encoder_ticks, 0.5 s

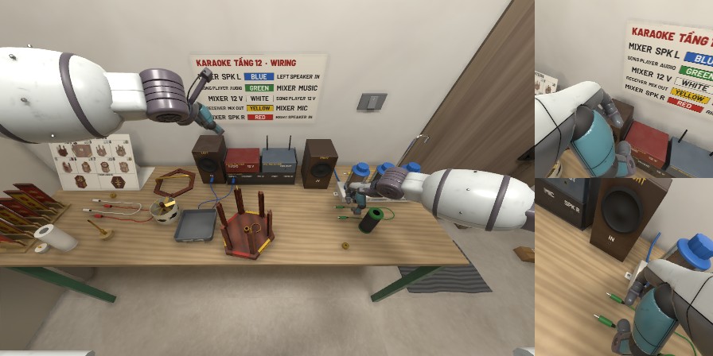R joints 80 70 -99 107 55 -45 53, 596 -379 81, -18 7 -98, 98 1 -18, 15, tips 24 34 133, 26 83 135, 8 55 93. L joints 118 57 -109 125 49 -69 131, 675 174 431, 36 -44 -82, -76 -65 1, 15, tips 24 -33 133, 26 -83 135, 9 -55 93. Torso joints 561. Base. Head 0 45. Camera 119 -1 744, 71 0 -71, 0 -100 0
2957,2845,917,3260,2677,1538,2650,15,24,34,133,26,83,135,8,55,93,3391,2699,811,3476,2602,1259,3541,15,24,-33,133,26,-83,135,9,-55,93,561,0,0,2048,2047,2559

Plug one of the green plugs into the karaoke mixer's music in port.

2935,2832,903,3238,2647,1570,2670,15,24,34,133,26,83,135,8,55,93,3391,2699,811,3476,2602,1258,3542,15,24,-33,133,26,-83,135,9,-55,93,561,0,0,2048,2046,2559
